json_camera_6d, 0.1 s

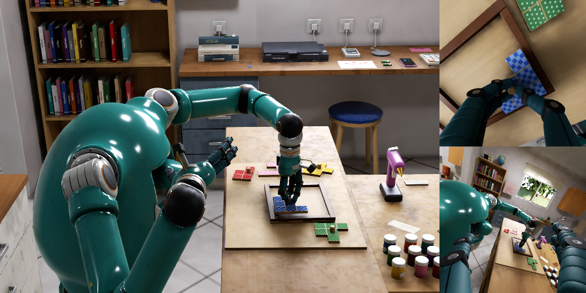R -42 27 1339, 9 -34 94, 90 -38 -23, 126, tips 0 -75 146, 12 74 147, -12 74 147. L 209 154 1870, 4 91 41, -58 36 -73, 2, tips 0 12 146, 12 -7 147, -12 -7 147. Base. Camera 965, -2 -91 -41
{"right": {"position": [-0.042, 0.027, 1.339], "rotation": [-0.434, -0.859, -0.272, 0.896, -0.381, -0.227], "gripper": 0.126, "thumb": [0.000, -0.075, 0.146], "index": [0.012, 0.074, 0.147], "middle": [-0.012, 0.074, 0.147]}, "left": {"position": [0.209, 0.154, 1.870], "rotation": [0.811, 0.211, -0.545, -0.583, 0.359, -0.729], "gripper": 0.002, "thumb": [0.000, 0.012, 0.146], "index": [0.012, -0.007, 0.147], "middle": [-0.012, -0.007, 0.147]}, "base": [0.000, 0.000, 0.000]}

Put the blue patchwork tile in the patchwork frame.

{"right": {"position": [-0.042, 0.027, 1.339], "rotation": [-0.434, -0.859, -0.272, 0.896, -0.381, -0.227], "gripper": 0.126, "thumb": [0.000, -0.075, 0.146], "index": [0.012, 0.074, 0.147], "middle": [-0.012, 0.074, 0.147]}, "left": {"position": [0.209, 0.158, 1.872], "rotation": [0.811, 0.212, -0.546, -0.584, 0.359, -0.728], "gripper": 0.000, "thumb": [0.000, 0.003, 0.142], "index": [0.012, 0.000, 0.144], "middle": [-0.012, 0.000, 0.144]}, "base": [0.000, 0.000, 0.000]}
